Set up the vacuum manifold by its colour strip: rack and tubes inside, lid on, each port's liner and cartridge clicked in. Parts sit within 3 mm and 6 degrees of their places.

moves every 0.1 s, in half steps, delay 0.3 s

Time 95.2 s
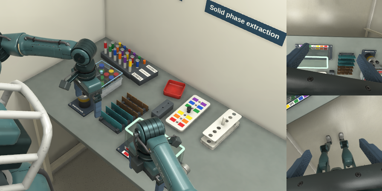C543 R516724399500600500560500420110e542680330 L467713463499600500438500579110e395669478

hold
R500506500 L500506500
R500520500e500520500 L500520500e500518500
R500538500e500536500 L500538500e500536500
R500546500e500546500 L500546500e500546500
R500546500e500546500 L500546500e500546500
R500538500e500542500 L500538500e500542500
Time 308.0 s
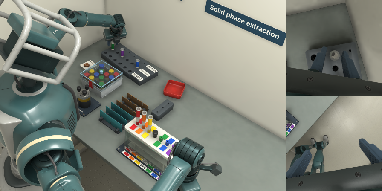C543 R541732388500600500532500405110e495701334 L473782652484589543593500536032e429707582

hold
L500498500
L500482500
L500462500
L500430500
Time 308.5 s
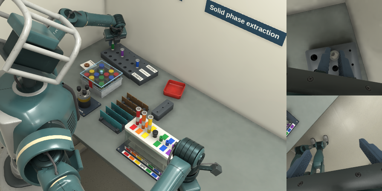C543 R541732389500600500532500405110e495701334 L473782652484589543593500536018e429707582

L500404497
L506394482
L512402462500502500500
L518430454500512500500
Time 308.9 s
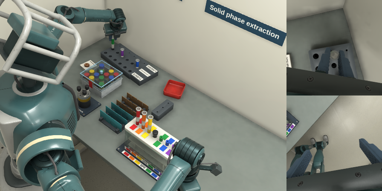C543 R541732389500600500532500405110e495701334 L473772652484589543593500536018e427704583

L520458451500524500500
L525480437499532502500
L530488423500536500500
L537490411500538500500
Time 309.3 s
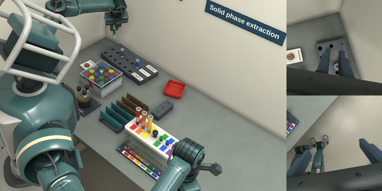C543 R541732388500600500532500405110e495701334 L476754644487589543595500530018e420697583

L539490405500540500500e478496499
L540490399500540500500
L539490397500538500500
L539492397499538502500
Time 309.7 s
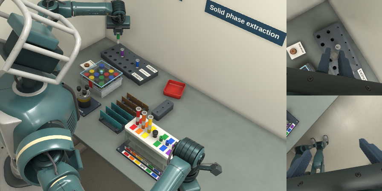C543 R541732389500600500532500405110e495701334 L483751627498589546600500504018e412698583

L542492397499540502500
L542492397499540502500
L540490396498538499500e522480496
L540490396498538499500e528476495
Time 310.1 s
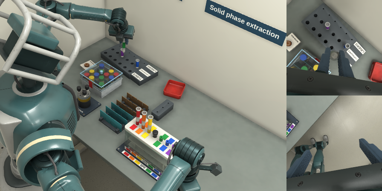C543 R541731389500600500532500405110e495701334 L492749606511589544597500475018e411697583

L539490397500538500500
L540492396500540500500
L541492394499540502500
L540492396497538500500
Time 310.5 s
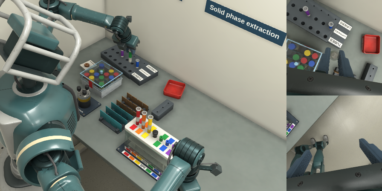C543 R541731389500600500532500405110e495701334 L502747582524589539584500446018e417693583

L538492395498540499500e549476486
L537490396500540500500e552474483
L537490396500538500500e557474479
L537490394498538499500e559478476
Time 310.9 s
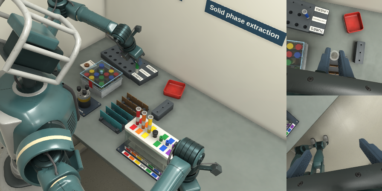C543 R541732389500600500532500405110e495701334 L510745562533589531568500427018e425690581

L537490394498540499500e563482471
L538490392500540500500e565482468
L538490395500538500500e566484463
L536490395500538500500e562486461
